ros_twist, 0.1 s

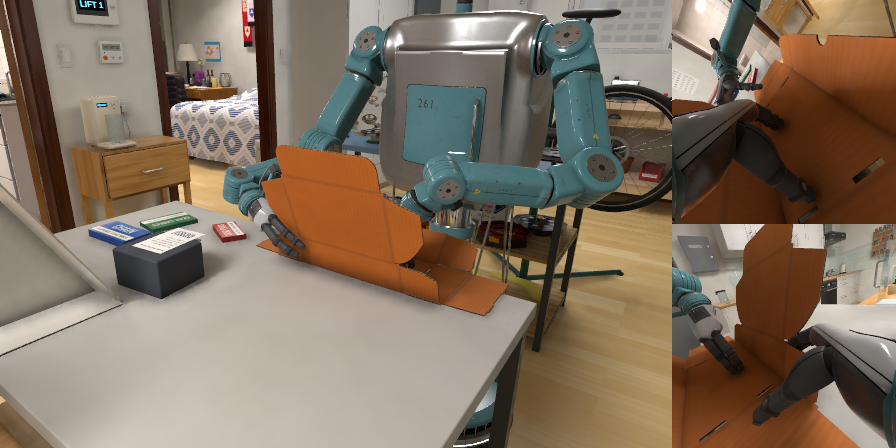R 494 -135 41, -36 74 -57, 85 51 13, 96, tips 15 -11 123, 23 98 126, 4 105 125. L 447 38 14, 18 -1 -98, -1 100 -2, 96, tips 15 13 122, 21 -106 124, 4 -107 125. Base. Camera 1199 476 415, -76 -56 -34, -60 80 1

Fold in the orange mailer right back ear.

right_twist: {linear: {x: 0.048, y: -0.056, z: -0.001}, angular: {x: -0.12, y: 0.62, z: -0.33}}
right_gripper: {position: 0.094}
right_thumb: {thumb_x: 0.001, thumb_y: 0.011, thumb_z: 0.002}
right_index: {index_x: 0.002, index_y: 0.013, index_z: -0.004}
right_middle: {middle_x: 0.000, middle_y: 0.000, middle_z: 0.000}
left_twist: {linear: {x: 0.000, y: 0.000, z: 0.000}, angular: {x: 0.00, y: 0.00, z: 0.00}}
left_gripper: {position: 0.089}
left_thumb: {thumb_x: 0.000, thumb_y: 0.000, thumb_z: 0.000}
left_index: {index_x: 0.000, index_y: 0.000, index_z: 0.000}
left_middle: {middle_x: -0.001, middle_y: 0.011, middle_z: -0.006}
cmd_vel: {linear: {x: 0.000, y: 0.000}, angular: {z: 0.00}}
